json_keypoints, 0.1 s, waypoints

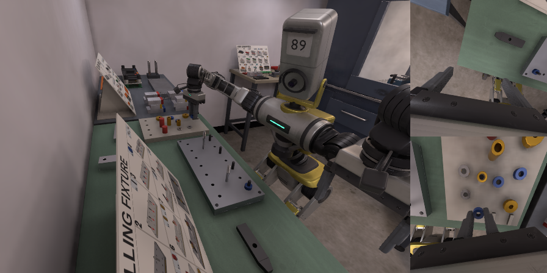R 310 -340 47, 0 0 -100, 24 -97 0, 23. L 336 391 154, 0 0 -100, 0 -100 0, 110. Base. Camera 702 474 449, -43 -75 -50, -88 47 6
{"right": {"points": [309.6, -340.0, 166.9, 304.4, -319.3, 46.9, 314.8, -360.7, 46.9]}, "left": {"points": [335.8, 390.6, 274.4, 336.1, 325.7, 154.3, 336.0, 455.7, 154.5]}, "base": [0.0, 0.0, 0.000]}

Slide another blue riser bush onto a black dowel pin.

{"right": {"points": [313.9, -269.9, 183.5, 310.7, -255.8, 63.5, 317.4, -284.4, 63.5]}, "left": {"points": [336.2, 390.8, 274.3, 336.5, 325.8, 154.3, 336.4, 455.8, 154.3]}, "base": [-0.2, 0.0, 0.000]}
